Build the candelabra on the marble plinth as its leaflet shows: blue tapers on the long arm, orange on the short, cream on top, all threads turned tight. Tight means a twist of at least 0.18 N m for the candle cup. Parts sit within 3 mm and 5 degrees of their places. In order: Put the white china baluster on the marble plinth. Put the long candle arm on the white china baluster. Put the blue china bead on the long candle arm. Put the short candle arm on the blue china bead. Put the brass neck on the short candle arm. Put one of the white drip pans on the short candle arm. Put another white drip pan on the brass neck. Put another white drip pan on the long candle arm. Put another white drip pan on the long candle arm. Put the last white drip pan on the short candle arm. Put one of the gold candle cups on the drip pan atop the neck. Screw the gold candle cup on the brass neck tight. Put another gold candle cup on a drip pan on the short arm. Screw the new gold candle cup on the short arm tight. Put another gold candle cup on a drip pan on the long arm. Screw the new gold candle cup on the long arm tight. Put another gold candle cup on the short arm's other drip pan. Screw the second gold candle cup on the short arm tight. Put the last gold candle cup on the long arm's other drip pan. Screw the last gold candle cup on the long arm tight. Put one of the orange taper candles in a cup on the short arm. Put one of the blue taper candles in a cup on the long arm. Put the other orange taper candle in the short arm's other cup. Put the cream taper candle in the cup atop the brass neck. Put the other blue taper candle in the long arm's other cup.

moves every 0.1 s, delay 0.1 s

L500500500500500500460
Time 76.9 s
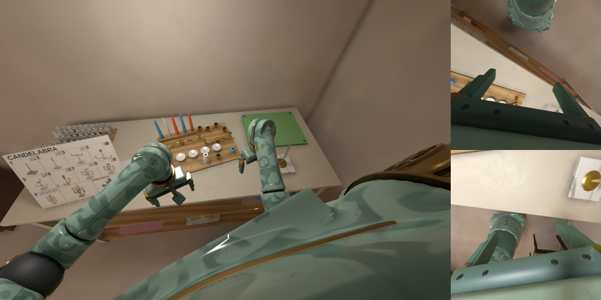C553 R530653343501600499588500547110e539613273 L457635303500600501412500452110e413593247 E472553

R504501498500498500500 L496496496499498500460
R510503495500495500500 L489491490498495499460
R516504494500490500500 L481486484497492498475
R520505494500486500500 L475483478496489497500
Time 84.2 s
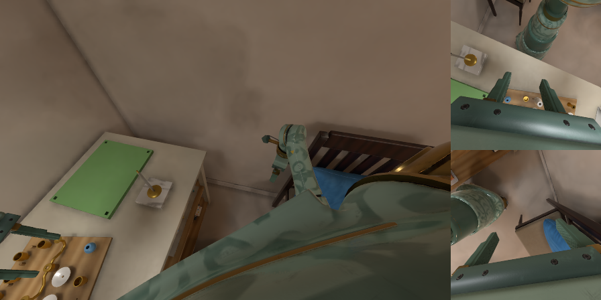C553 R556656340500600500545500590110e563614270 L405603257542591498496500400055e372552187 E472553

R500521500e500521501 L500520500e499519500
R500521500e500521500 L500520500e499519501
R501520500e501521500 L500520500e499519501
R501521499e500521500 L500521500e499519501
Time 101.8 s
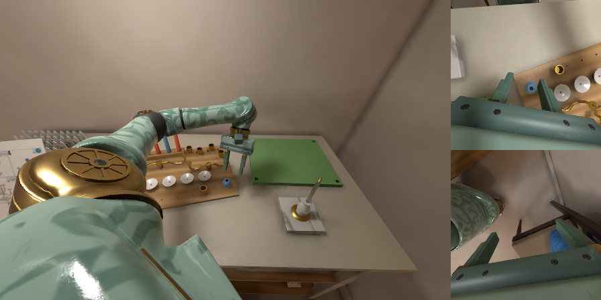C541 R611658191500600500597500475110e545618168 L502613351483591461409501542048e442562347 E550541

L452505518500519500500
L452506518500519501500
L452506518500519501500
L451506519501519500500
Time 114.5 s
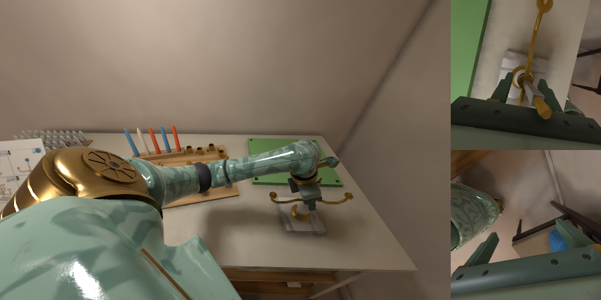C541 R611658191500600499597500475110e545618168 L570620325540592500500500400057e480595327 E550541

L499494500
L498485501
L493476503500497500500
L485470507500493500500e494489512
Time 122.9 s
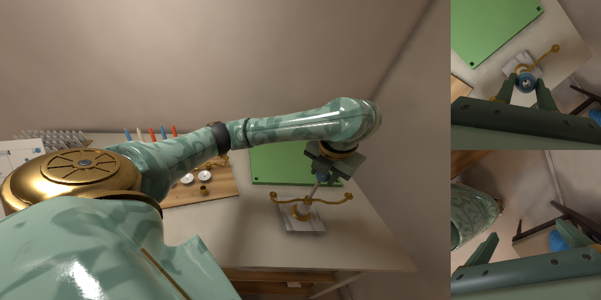C541 R611657191500600499597500475110e545618168 L569591326525595519561500421038e495568340 E550541

L499508500
L500508500
L500507500
L499505499
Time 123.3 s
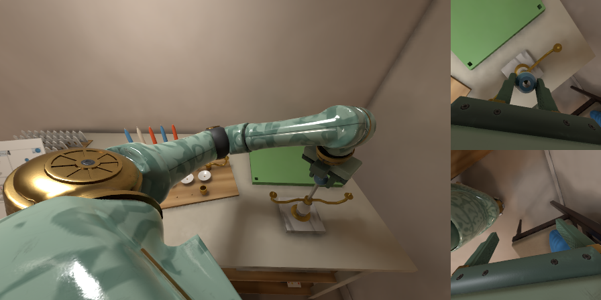C541 R611657191500600499597500475110e545618168 L570594326525595520561500421038e494571339 E550541

hold
hold
L499508499
L499515499
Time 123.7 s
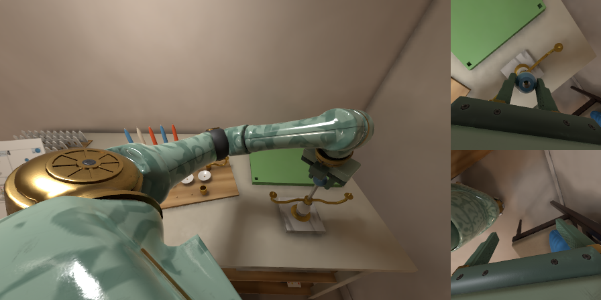C541 R611657191500600499597500475110e545618168 L569595326525595520561500421038e493572338 E550541

L499517499
L499515499e496514493
L500508499502500497500
L500502500504500495500
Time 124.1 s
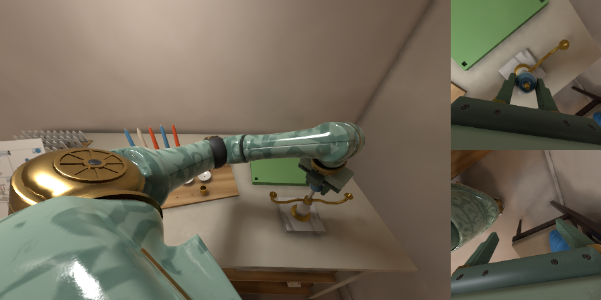C541 R611658191500600499597500475110e545618168 L570603326526595520561500421038e492577336 E550541

L500500500504500494500
L500501500504500494500
L499509499
L499519499
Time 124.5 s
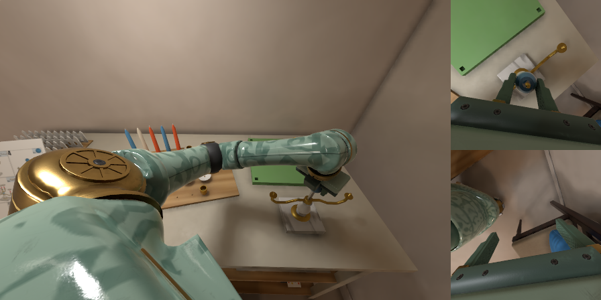C541 R611658191500600500597500475110e545618168 L570604326534590526561500421038e489583335 E550541

L499524499
L499524500
L499520500
L499514500
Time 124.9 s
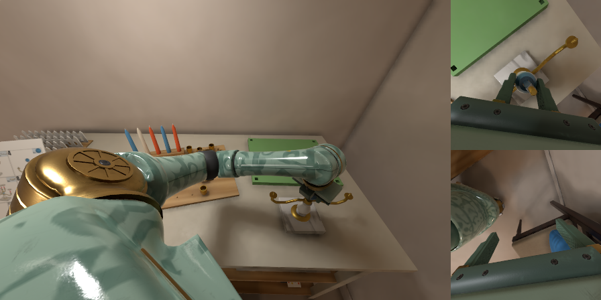C541 R611658191500600499597500475110e545618168 L570614326534591526561500421038e486587332 E550541

L499507499
hold
hold
L499502499499500500518
hold
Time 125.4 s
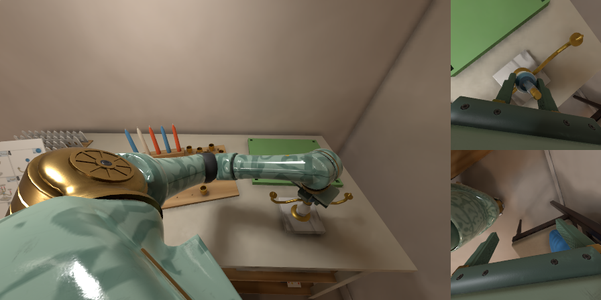C541 R611658191500600499597500475110e545618168 L570616326534590526561500421038e485588332 E550541

hold
hold
L500498500
L498489500e503499500
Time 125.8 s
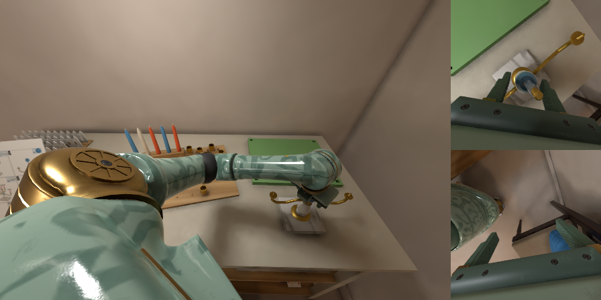C541 R611658191500600499597500475110e545618168 L570616326534590526561500421056e485588332 E550541

L495479499
L485473499
L474472501501499500500
L467479505500494501500
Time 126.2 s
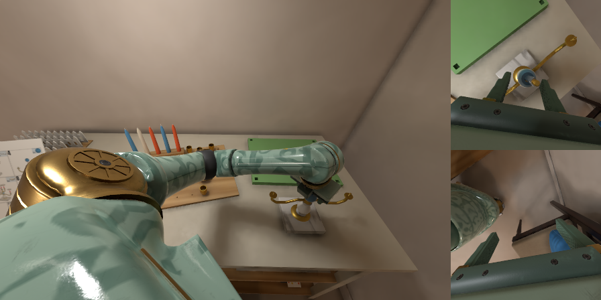C541 R611658191500600500597500475110e544618168 L565607325534590526561499421056e482584336 E550541

L464488509500489501500
L466494512500484501500
L468497513500482501500
L471499513500481501500
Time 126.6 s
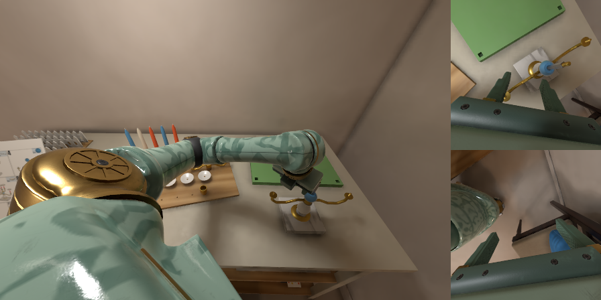C541 R611658191500600500597500475110e545618168 L551602329529590532574500433056e473578342 E550541

L472501513500481500500
L473502513500481500500e483490507
L474501514500482501500e485489506
L476502513500482501500
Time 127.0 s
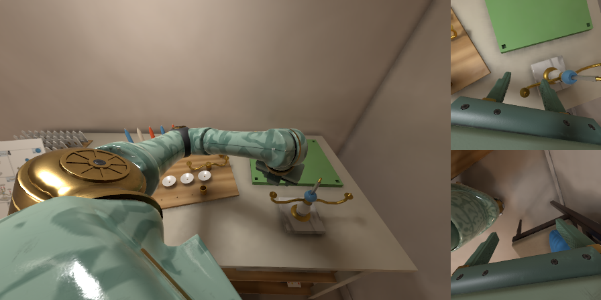C541 R611658191500600500597500475110e545618168 L539602335519590538590499456056e465573345 E550541

L478502513500481501500
L479503513500481501500
L479502512500482500500
L480502512500482500500
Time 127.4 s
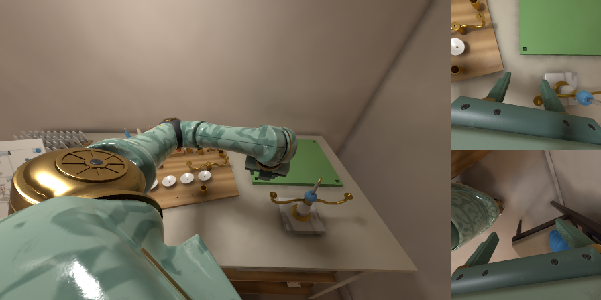C541 R611658191500600499597500475110e545618168 L530604340509590542598500479056e461569347 E550541

L480503512500481501500
L481503511500481501500
L482502511500482500500
L483502511500482500500
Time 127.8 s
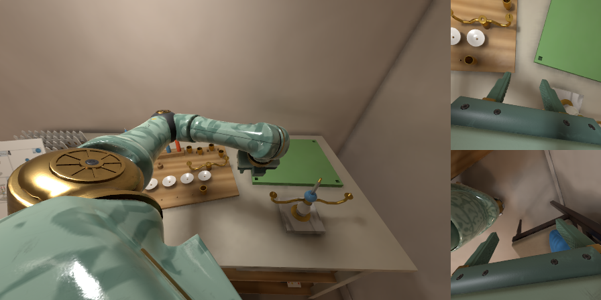C541 R611658191500600499597500475110e545618168 L522605345497590542600500507056e457564349 E550541

L483503511500482500500
L483503512500482500500
L483503511500482501500
L483503511500482501500
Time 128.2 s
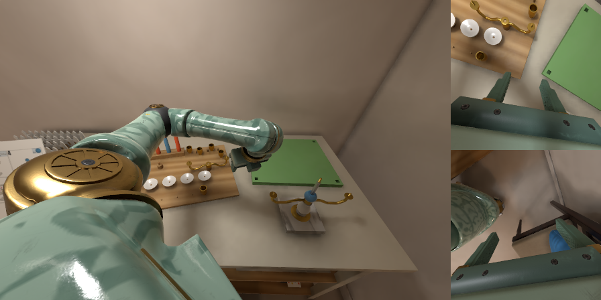C541 R611658191500600500597500475110e545618168 L513607350485591539593499537056e452559350 E550541

L484503511500482500500
L484503511500481500500e493499499
L484503511500481500500e493498499
L485504512500482500500
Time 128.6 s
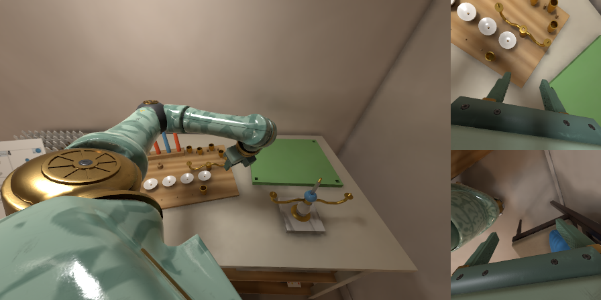C541 R611658191500600499597500475110e545618168 L506608355474591533579500562056e449558349 E550541

L485503512500482500500
L484503512500482500500
L484504513500482500500
L484504514500482500500
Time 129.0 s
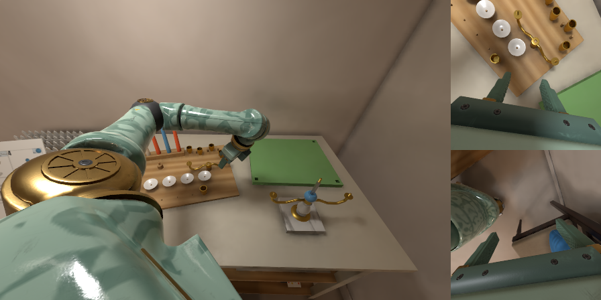C541 R611658191500600499597500475110e545618168 L500610360467591526561500579056e446556349 E550541

L485504513500482500500
L484505514501482500500
L484505515501482500500
L484506516500482500500
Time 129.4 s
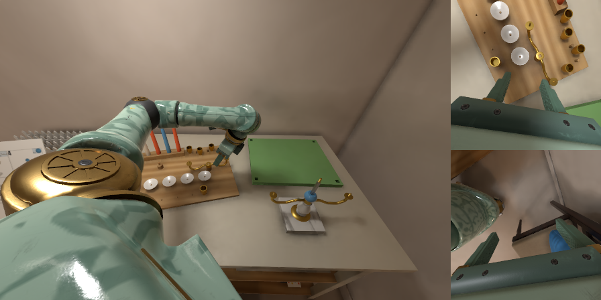C541 R611658191500600500597500475110e545618168 L493612367461591515534499594056e443555349 E550541

L484507517500482500500
L484508518500482500500
L484510519500482500500
L485513519500482500500
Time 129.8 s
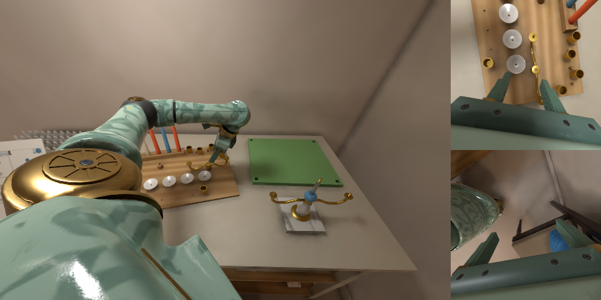C541 R611658191500600500597500475110e545618168 L486616375458591503507500600056e441555348 E550541

L487515518501483500500
L491516513501485500500
L495515507501489500500
L498509503501494500500
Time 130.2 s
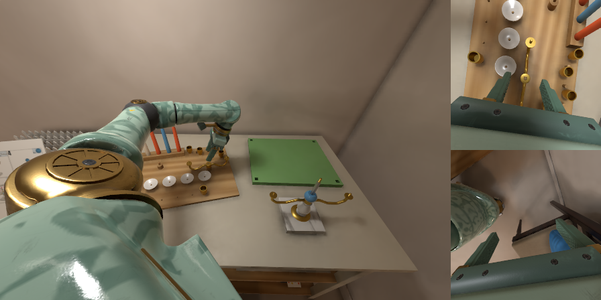C541 R611658191500600499597500475110e545618168 L481623381459591492483500598056e443558348 E550541

hold
hold
L500499499
L500501499500500500486
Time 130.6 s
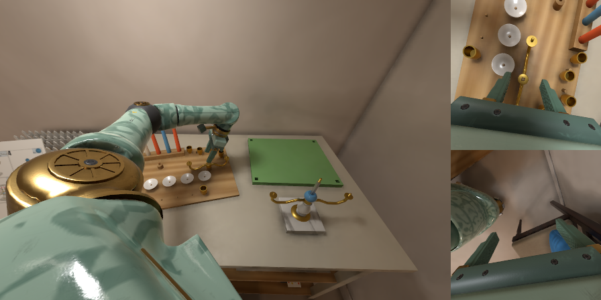C541 R611658191500600499597500475110e545618168 L481624382459591492479500598056e444558348 E550541

L500508499
L499516499
L499522499
L500524498499500500500
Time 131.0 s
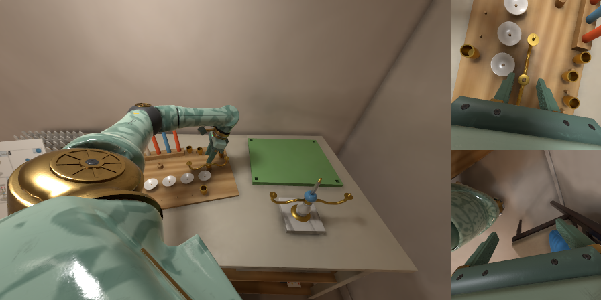C541 R611658191500600499597500475110e545618168 L480628381459591491479500598042e444560348 E550541

L500521499
L500516500
L500508500
hold
